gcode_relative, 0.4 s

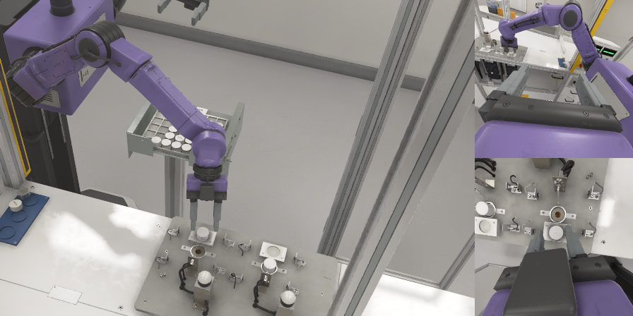R 617 -439 49, 14 -47 -87, -96 -29 1, 44. L 370 70 295, -11 -98 -17, -99 9 9, 94. Camera 802 -1208 1074, -11 70 -71, 96 25 9

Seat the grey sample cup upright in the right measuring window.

T1 G91 G1 X-0.1 Y-1.8 Z-10.2 A0.0 B0.0 C0.0 S44.1
